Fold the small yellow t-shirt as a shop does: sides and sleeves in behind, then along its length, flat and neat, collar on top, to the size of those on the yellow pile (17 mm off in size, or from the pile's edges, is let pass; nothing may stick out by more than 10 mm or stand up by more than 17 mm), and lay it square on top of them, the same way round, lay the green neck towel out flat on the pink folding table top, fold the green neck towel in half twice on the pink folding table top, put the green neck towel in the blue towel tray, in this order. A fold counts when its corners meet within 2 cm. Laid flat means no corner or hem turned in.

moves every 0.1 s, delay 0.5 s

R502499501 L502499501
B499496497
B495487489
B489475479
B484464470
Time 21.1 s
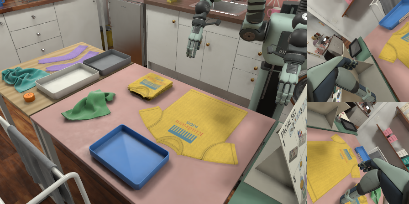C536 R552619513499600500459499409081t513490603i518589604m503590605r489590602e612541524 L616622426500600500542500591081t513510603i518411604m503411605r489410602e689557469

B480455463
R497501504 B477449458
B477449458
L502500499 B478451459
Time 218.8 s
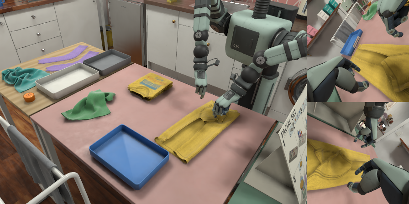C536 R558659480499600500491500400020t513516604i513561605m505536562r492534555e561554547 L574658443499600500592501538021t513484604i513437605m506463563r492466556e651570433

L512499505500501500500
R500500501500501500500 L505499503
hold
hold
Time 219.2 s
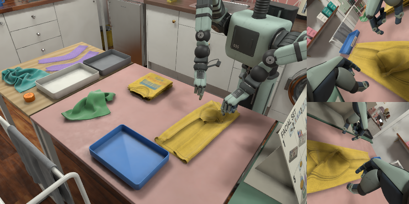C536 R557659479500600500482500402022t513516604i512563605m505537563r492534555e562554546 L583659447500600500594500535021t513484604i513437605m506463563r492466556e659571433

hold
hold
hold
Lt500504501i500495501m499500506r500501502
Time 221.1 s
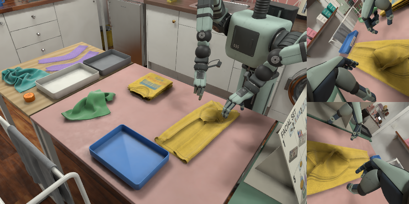C536 R557659479500600500480500402025t512514605i513566606m505536565r492533557e563554546 L586659448500600501594500534081t513510603i518414605m504410605r490410602e662572432

Rr500512498
R500499502m500504500 L499499501
R498499503499501500500 L497499502 B499500502
R494499503 L493500502500501500500 B497500506
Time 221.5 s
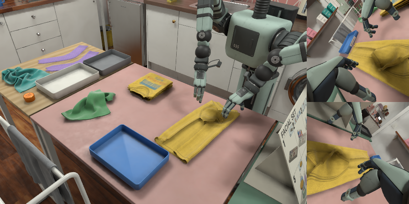C536 R557659479500600500480500402077t512493604i516587605m503578606r490564603e563554546 L586659448500600501594500534081t513510603i518414605m504410605r490410602e662572432

R492500505500502500500 L490499503499502500500 B495500509
R490499506500503500500 L487499504499503500500 B494500512
R487499507500503500500 L484499504500503500500 B493500515
R484500507500503500500 L480499503500504500500 B491500518
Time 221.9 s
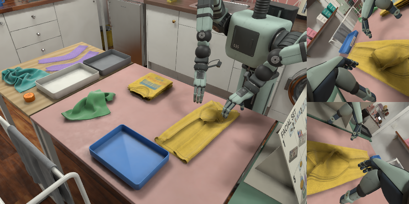C536 R556659479500600500479500402081t512490603i517589604m503590605r489589602e563554546 L586658448500600501594500535081t513510603i518414605m504410605r490410602e662572433

R483500508500504500500 L478499504500504500500e480501500 B491500519
R482499509500504500500 L477499505500504500500 B490500520
R481499509500504500500 L476500505500504500500 B489500521
R481500509500505500500 L476499505500504500500 B489500522
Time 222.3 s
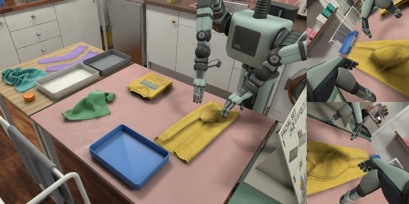C536 R556659479500600500479500402081t512490603i517589604m503590605r489590602e563554546 L586659448500600500594500534081t513510603i518414605m504410605r490410602e662570434

R481499509500505500500 L477499505500505500500 B490500522
R482499508500504500500 L478499504500504501500 B490500520
R483500507500503500500 L479500504500503501500 B491501519
R485500507500503500500 L481499504500503500500 B492501517
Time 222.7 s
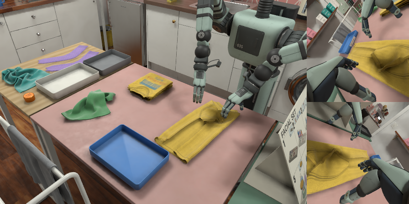C536 R556659479500600500479500402081t512490603i517589604m503590605r489590602e564554547 L585659448500600500594500534081t513510603i518414605m504410605r490410602e663570440

R487499506500503500500 L484499503500503500500 B493500514
R490499505500503501500 L487499503500503500500 B494500512
R493499505 L491499503 B496500509
R496500503500501500500 L495499502 B498500505
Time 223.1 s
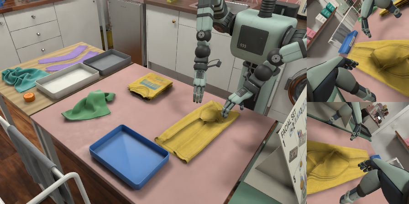C536 R556659479500600500479500402081t512490603i517589604m503590605r489590602e564554547 L586659448500600500594500534081t513510603i518414605m504410605r490410602e665570444

hold
hold
hold
L501499501
